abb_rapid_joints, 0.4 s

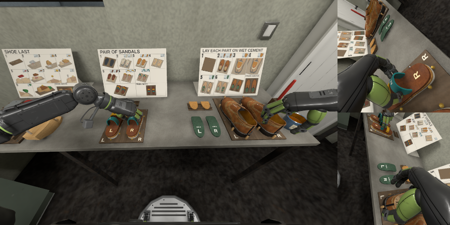R joints 88 98 -64 118 122 -79 -31, 324 -357 1105, 1 1 -100, 58 82 1, 61, tips 15 8 124, 24 85 125, 7 85 125, -10 40 66, -22 40 59. L joints 81 62 -82 111 100 -53 -50, 463 178 972, 31 1 -95, -3 100 0, 38, tips 14 -21 124, 24 -74 126, 6 -73 126, -10 -43 56, -22 -42 51. Torso joints 422. Base. Head 0 46. Camera 102 -1 1392, 69 0 -72, 0 -100 0
T_ROB_R: MoveAbsJ [87.9,98.1,-63.6,117.9,121.5,-78.7,-31.1], vmax, fine, tool0;
T_ROB_R: g_MoveTo 61.2;
T_ROB_R: Set_thumb [15.4,8.4,124.0];
T_ROB_R: Set_index [23.7,84.5,125.2];
T_ROB_R: Set_middle [6.6,84.7,124.8];
T_ROB_R: Set_ring [-9.8,39.9,66.4];
T_ROB_R: Set_little [-21.6,39.5,59.3];
T_ROB_L: MoveAbsJ [81.1,61.9,-82.4,111.1,100.0,-52.6,-50.0], vmax, fine, tool0;
T_ROB_L: g_MoveTo 38.1;
T_ROB_L: Set_thumb [14.4,-20.6,123.8];
T_ROB_L: Set_index [23.7,-74.5,125.6];
T_ROB_L: Set_middle [5.8,-72.8,125.6];
T_ROB_L: Set_ring [-9.9,-43.3,56.0];
T_ROB_L: Set_little [-22.0,-41.5,51.1];
Set_torso [421.8];
Set_base [0.0,0.0,0.0];
Set_head [-0.1,46.0];

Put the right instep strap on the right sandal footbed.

T_ROB_R: g_MoveTo 61.4;
T_ROB_R: Set_thumb [15.5,7.9,123.9];
T_ROB_R: Set_index [23.7,84.6,125.2];
T_ROB_R: Set_middle [6.5,85.3,124.8];
T_ROB_R: Set_ring [-9.9,39.9,66.4];
T_ROB_R: Set_little [-21.4,39.5,59.4];
T_ROB_L: MoveAbsJ [80.8,61.8,-82.5,111.1,99.7,-52.2,-50.0], vmax, fine, tool0;
T_ROB_L: g_MoveTo 37.5;
T_ROB_L: Set_thumb [14.3,-19.4,123.9];
T_ROB_L: Set_index [23.6,-75.4,125.6];
T_ROB_L: Set_middle [5.8,-73.7,125.5];
T_ROB_L: Set_ring [-10.0,-43.1,55.8];
T_ROB_L: Set_little [-21.4,-41.7,51.7];
